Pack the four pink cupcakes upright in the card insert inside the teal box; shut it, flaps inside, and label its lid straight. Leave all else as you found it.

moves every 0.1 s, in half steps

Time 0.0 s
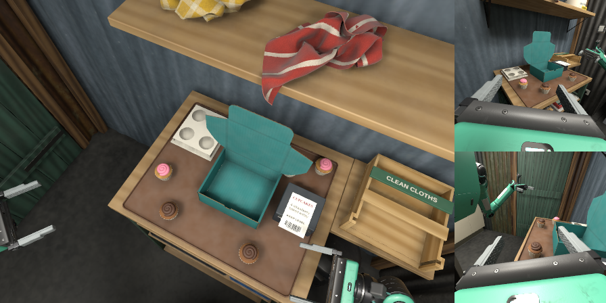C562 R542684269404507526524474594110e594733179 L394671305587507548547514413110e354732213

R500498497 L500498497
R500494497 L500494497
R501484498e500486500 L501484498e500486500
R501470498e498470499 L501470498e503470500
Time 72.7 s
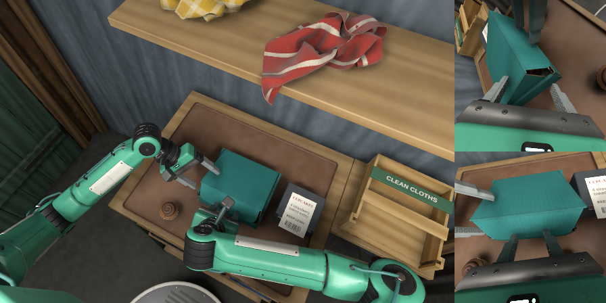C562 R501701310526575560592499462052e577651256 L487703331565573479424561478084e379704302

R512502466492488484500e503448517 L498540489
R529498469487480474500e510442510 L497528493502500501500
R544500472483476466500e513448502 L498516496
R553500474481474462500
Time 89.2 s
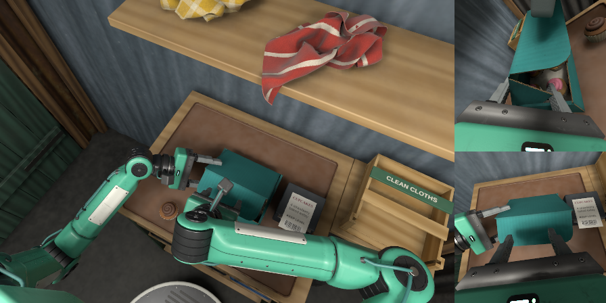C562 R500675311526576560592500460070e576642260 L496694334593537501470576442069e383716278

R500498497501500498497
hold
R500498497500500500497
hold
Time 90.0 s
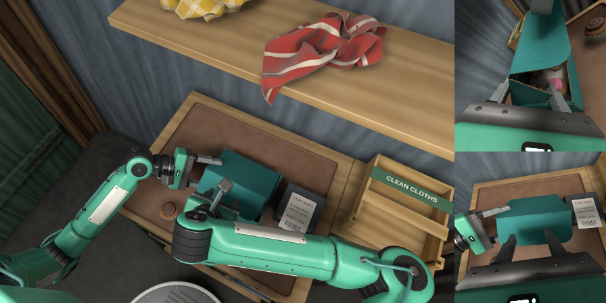C562 R500675311526576560592500460058e576641260 L496694334593537501470576442069e383716278

R500498497500500500497
hold
R500498497502500501497
hold
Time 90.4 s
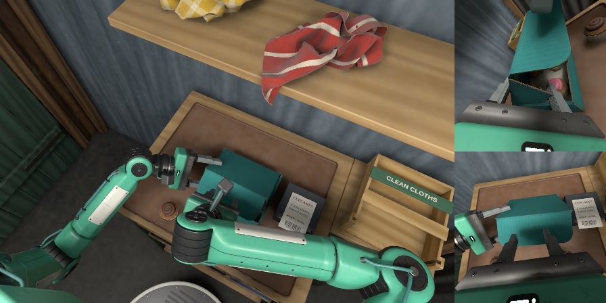C562 R500675311526575560592500460052e576641260 L496694334593537501470576442069e383716278

R500502497500500500500
R501504496e503488500
R502510494e506480499
R503516492e507484497
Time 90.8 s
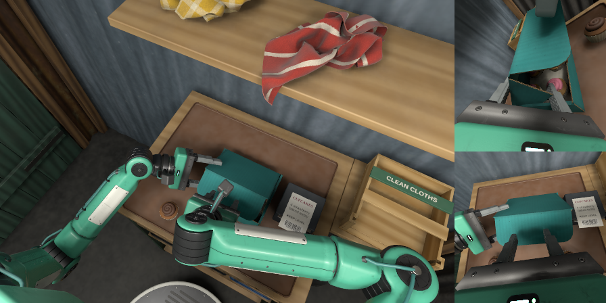C562 R500677311526575560592500460052e577639260 L496694334593537501470576442069e383715278

R503524495e507486497
R504532498e506482499
R507540505e504488498
R512546514e506506492
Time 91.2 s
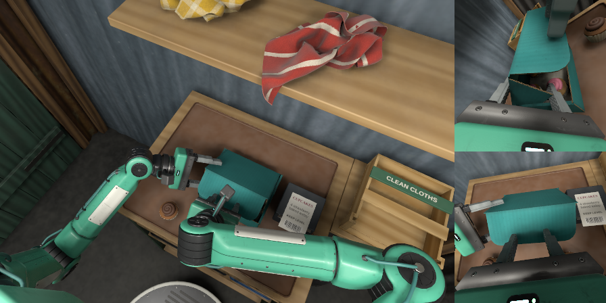C562 R501685312526575560592500460052e578636260 L496694334593537501470576442069e383716278

R516544526e508516489
R521536537e507512490
R524522542
R523512541
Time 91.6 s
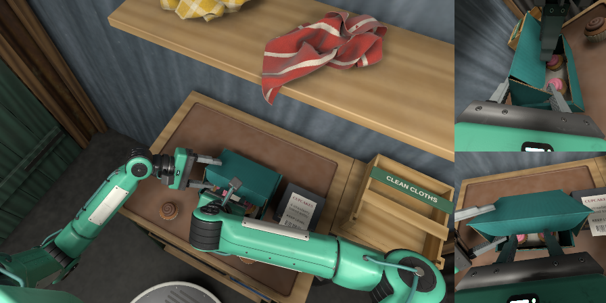C562 R506692320526576560592500460052e579639258 L496694334593537501470576442069e383716278

R515502530
R508498516
R503498502
R497498490
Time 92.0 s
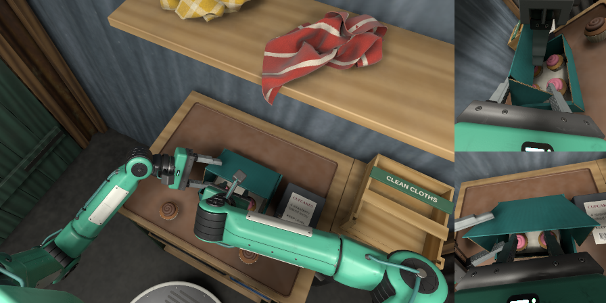C562 R508693323526576560592500460052e580639257 L496694334593537501470576442069e383716279

R489496477
R483494466
R481494464
R485494472
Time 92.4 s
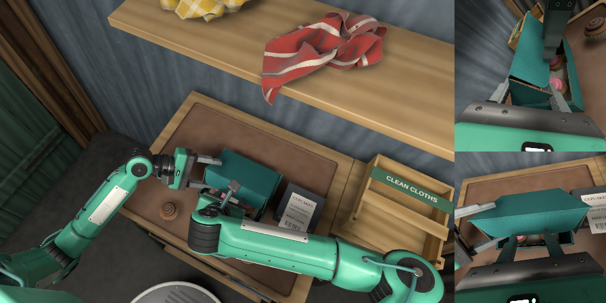C562 R504692317526575560592500460052e579640258 L496694334593537501470576442069e383716279

R491494481e498494503
hold
hold
hold
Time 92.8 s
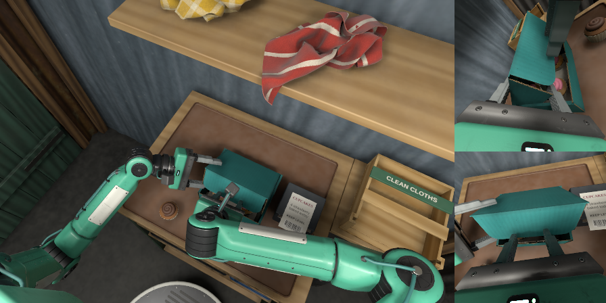C562 R504691315526575560592500460052e578639258 L496694334593537501471576442069e383715278

R500494500 L500498497502504504515
R500490503500502500500 L498498499501508508500
R501486506 L497498500503514517500
R501482506 L496496502505520521500
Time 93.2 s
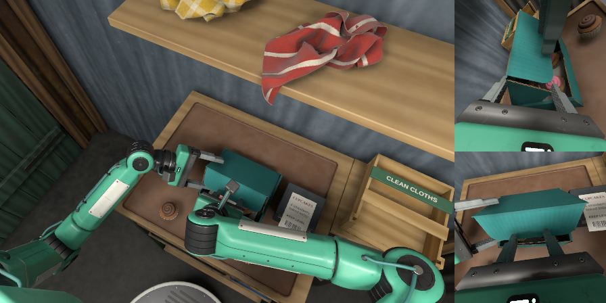C562 R504689316527576560591500459052e578638259 L496694334589545494459574447084e382714284

R504484505 L492494504507524525500
R502490504 L491492506509526526500
L490492507511526525500
R500502497 L488494506514526525500
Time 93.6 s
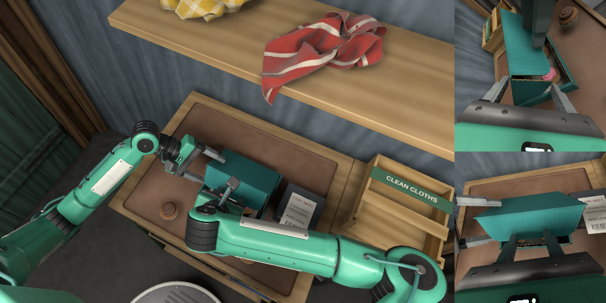C562 R504687317527576560591500459052e578637259 L493693336577562482437568463085e383706301

R499510494 L485498504515524523500
R496520492 L486504500513522519500
R495526489 L487512494510516514500
R497530490 L488516489506510509500
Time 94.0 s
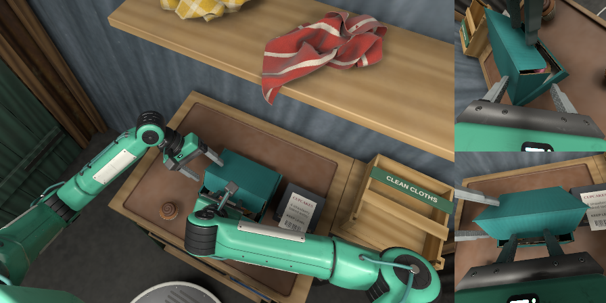C562 R503692316527576560591500459052e578640259 L490695336565573478424561479085e383700310

R499524492 L493512490504504505500
R499514494 L496506492
R498506496 L499502494
R500502497
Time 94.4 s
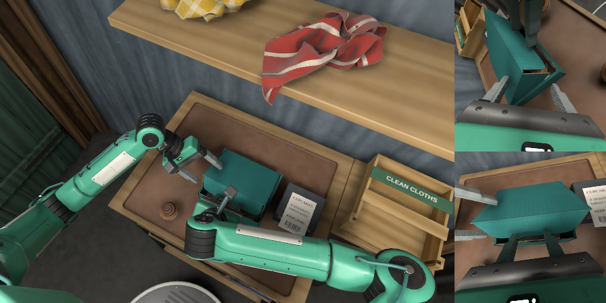C562 R503695315527575560591500459052e577642258 L490696335564574478423560480085e382700309

hold
hold
R500504497 L499504494
R498512496 L497508493
R497520493 L495516489
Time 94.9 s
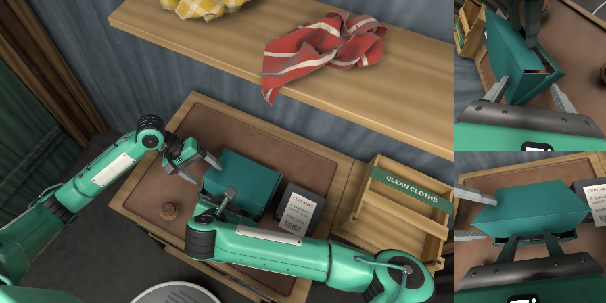C562 R503697315527576560591500459052e577643258 L489697334564574478423561480085e381701309

R497524490e497508500 L494522488
R496518492 L494522488
R496512492 L495516489
R495504487 L497516490
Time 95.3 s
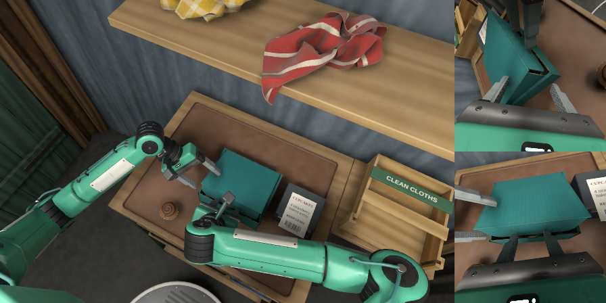C562 R502701314527575560591500459052e576645259 L488702332564574478423561480085e379702306

R494498481 L497516493
R494496474497496493500 L497522493
R500496468493490485500 L497530493
R516496470487482476500 L497530493
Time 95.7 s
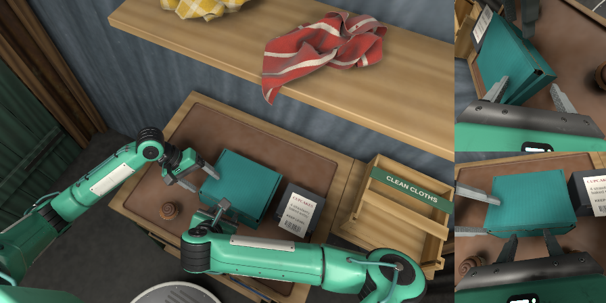C562 R501701309529575559593494463052e576645259 L488707331564574478423561480085e377704303

R531496473483476468500 L498522496
R542498476481474462500
R545498478480472459500e505448506 L498498499
R547500479480470459500e507444505 L494482501e508498503
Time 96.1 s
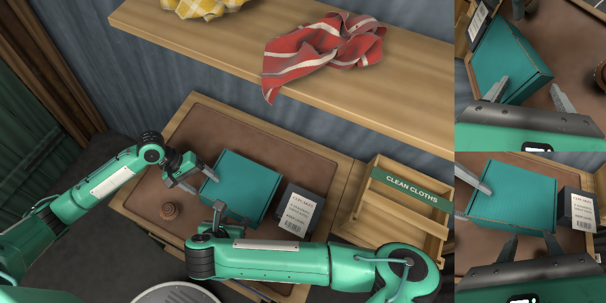C562 R510701304538574555592464485052e577635260 L487710331564574478423561480084e376704301

R548500478480470459500e505446503 L494466505496498502500
R549502476480472459500 L500456514488490504500
R549502479479472461500 L505454523480480508500
R552502478479472461500 L511462530470472511500
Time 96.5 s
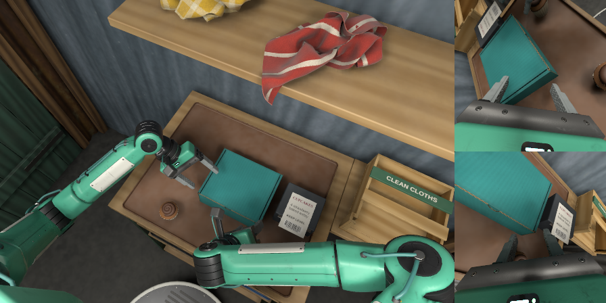C562 R520701299548569554577437512052e578624261 L487702335563574477423556469084e380703305

R556504476480472459500 L515472530465468512500
R561506477480470459500e501454498 L514482525462466512500
R565506475481472462500e501454496 L513488516461464514500
R563506476482474463500 L516492512462464515500
